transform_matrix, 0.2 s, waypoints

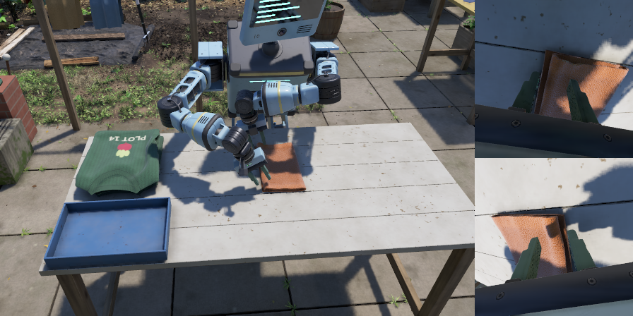R 588 -74 843, -1 48 -88, 2 -88 -48, 39. L 372 -66 845, 0 28 -96, -1 96 28, 40. Base. Camera 1648 -235 1798, -78 5 -63, 7 100 0
right matrix: 1.000 0.022 -0.007 0.588 0.023 -0.877 0.479 -0.074 0.004 -0.479 -0.878 0.843; gripper: 0.039
left matrix: -1.000 -0.011 -0.003 0.372 -0.011 0.961 0.276 -0.066 0.000 0.276 -0.961 0.845; gripper: 0.040
base: 0.000 0.000 0.000

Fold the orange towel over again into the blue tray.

right matrix: 1.000 0.020 -0.009 0.586 0.022 -0.920 0.392 -0.068 -0.001 -0.392 -0.920 0.852; gripper: 0.043
left matrix: -1.000 -0.011 -0.002 0.373 -0.011 0.963 0.270 -0.065 -0.001 0.270 -0.963 0.855; gripper: 0.044
